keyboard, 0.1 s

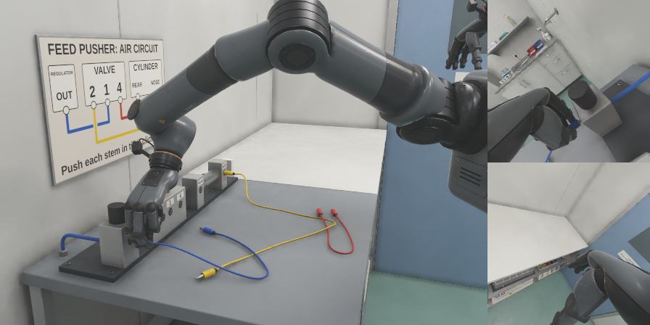R 632 51 1258, 0 100 0, -14 0 99, 96, tips 17 -13 122, 29 106 123, 6 107 125, -18 107 121. L -189 359 763, 0 100 0, 32 0 95, 6, tips 17 -36 123, 25 -59 125, 6 -57 124, -14 -42 56. Base. Camera 430, 0 26 97, 100 0 0

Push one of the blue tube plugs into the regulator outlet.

L> a4 w1 x6
